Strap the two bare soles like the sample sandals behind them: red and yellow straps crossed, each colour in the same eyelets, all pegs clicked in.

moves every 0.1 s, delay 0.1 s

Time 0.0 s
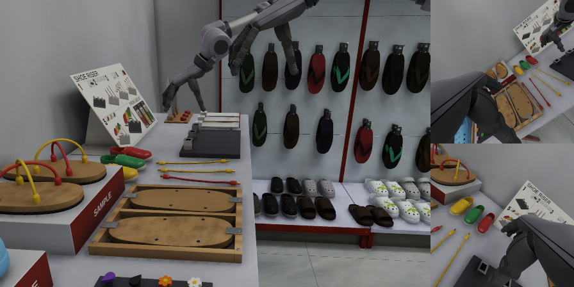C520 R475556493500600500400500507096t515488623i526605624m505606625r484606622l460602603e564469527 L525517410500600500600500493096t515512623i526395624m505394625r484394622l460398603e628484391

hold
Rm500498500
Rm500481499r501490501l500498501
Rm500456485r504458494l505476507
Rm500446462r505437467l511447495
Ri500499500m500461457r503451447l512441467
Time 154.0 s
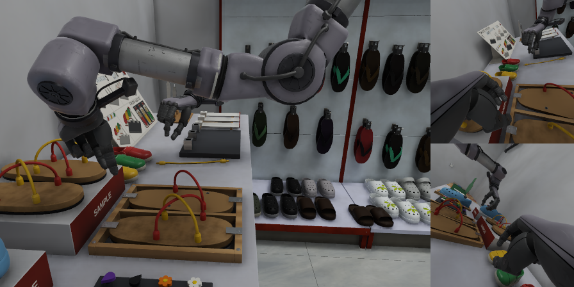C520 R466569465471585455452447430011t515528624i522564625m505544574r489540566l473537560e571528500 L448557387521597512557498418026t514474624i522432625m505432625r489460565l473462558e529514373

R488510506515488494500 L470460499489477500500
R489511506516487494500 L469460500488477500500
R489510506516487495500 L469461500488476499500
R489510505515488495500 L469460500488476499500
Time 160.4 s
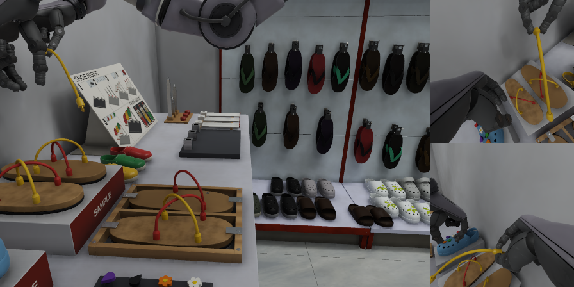C520 R404508426509583445411482459000t515535624i521555625m505545563r488543555l472540551e501483472 L420519386522597491597477491027t514474624i522432625m505432625r489460566l473462559e506494396

R489502491495511497500
R494502496496508498500
R498502498
hold
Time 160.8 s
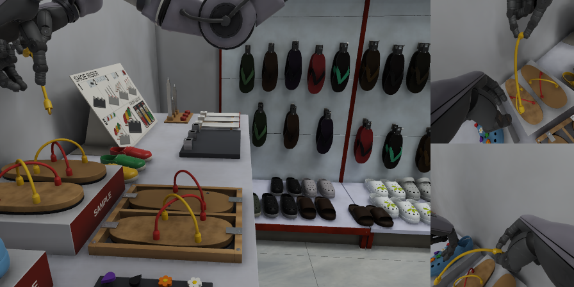C520 R399509422505578438405484472000t515535624i521556625m505545563r488543555l472540551e500479470 L420519386522597491597477491027t514474624i522432625m505432625r489460566l473462559e506494396

hold
hold
hold
B498495496
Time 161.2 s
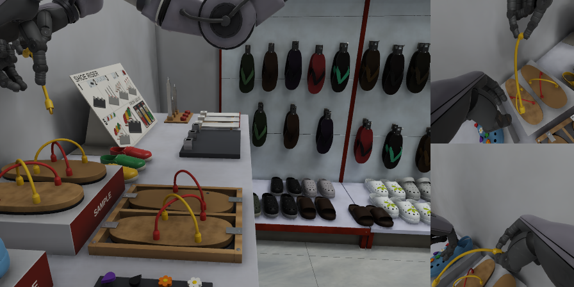C520 R399509422504578438405483473000t515535624i521555625m505545563r488543555l472540551e500480470 L420519386522597491597477491027t514474624i522432625m505432625r489460566l473462559e506494396

B495484487
B490470476
B486458466
B482449458
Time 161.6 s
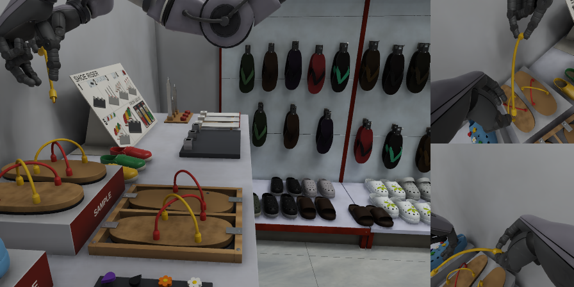C520 R401509440501578438404483477000t515535624i521556625m505545563r488543555l472540551e503480479 L420519402522597490596477487027t514474624i522432625m505432625r489460566l473462559e507494405

B480445454
B480446455
B481448457
B485457464
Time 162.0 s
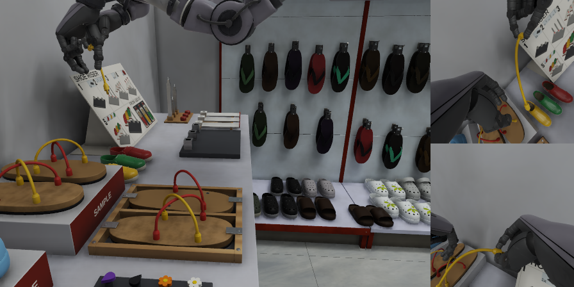C520 R412509488493578438402483490000t515535624i521556625m505545563r488543555l472540551e518480512 L425519449520597487594477474027t514474624i522432625m505432625r489460566l473462559e511494439

B489468474
B494482485
hold
hold
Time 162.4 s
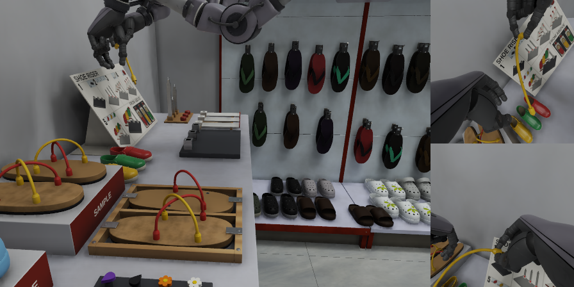C520 R420509513488578439401483497000t515535624i521555625m505545563r488543555l472540551e529480533 L431519473519597485591477467027t514474624i522432625m505432625r489460566l473462559e516494460

hold
hold
hold
hold
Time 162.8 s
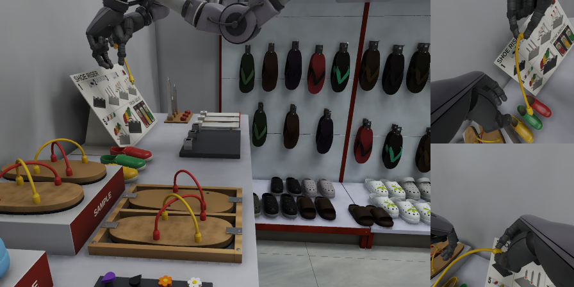C520 R419509512489578439401483497000t515535624i521556625m505545563r488543555l472540551e529480532 L430519471519597486592477467027t514474624i522432625m505432625r489460566l473462559e516494459

hold
hold
hold
hold
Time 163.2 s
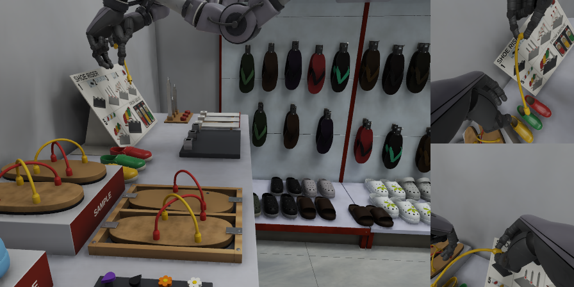C520 R419509512489578439401483497000t515535624i521556625m505545563r488543555l472540551e529480532 L430519471519597486592477467027t514474624i522432625m505432625r489460566l473462559e516494459

hold
hold
hold
hold
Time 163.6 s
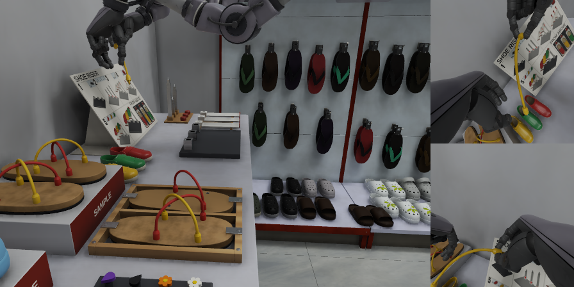C520 R419509512488578439401483497000t515535624i521556625m505545563r488543555l472540551e529480532 L430519471519597486592477467027t514474624i522432625m505432625r489460566l473462559e516494459

hold
hold
L506506505499499498500
L513513509498497496500
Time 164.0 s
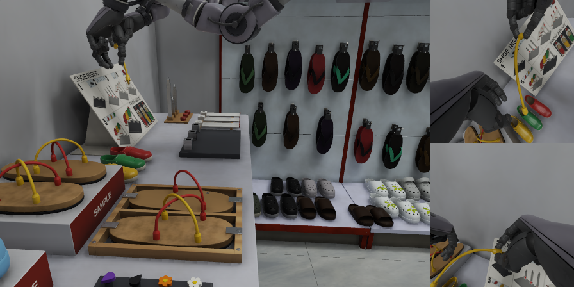C520 R419509512488578439401483497000t515535624i521556625m505545563r488543555l472540551e529480532 L430519472520597485592477467027t514474624i522432625m505432625r489460566l473462559e516494459

L515518512498496495500
L513518512498497496500t501499500i500501500m500502500
L508514508t501495500i500504500m500505500
L506509506499499499500i499508500m500505500
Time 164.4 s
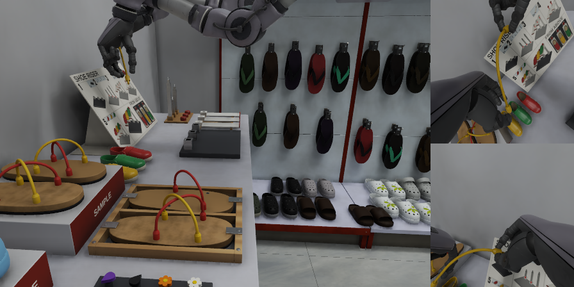C520 R419509512489578439401483497000t515535624i521556625m505545563r488543555l472540551e529480532 L436526476526595484591470472025t515473624i522433625m505433625r489460566l473462559e520496463

L503504502t500496500i500504500m500505500
L500501501500500500500t500496500i500505500m500505500
Lm500504500
Lt500501500i500501500m500501500
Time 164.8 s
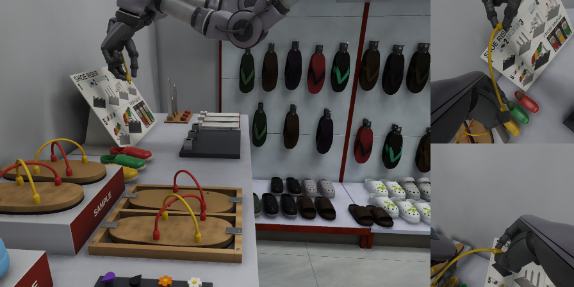C520 R419509512489578439401483497000t515535624i521556625m505545563r488543555l472540551e529480532 L437528477527595483591470473013t515467624i522440625m505440626r489460566l473462559e521497465

Lt500493498i500503499m500504498r500500499
Rt504517494i499485494 Lt500499500i500501500m500502500r500499500
Lt500497500i500504500m500504500
Lt500503500m500499500r500500501
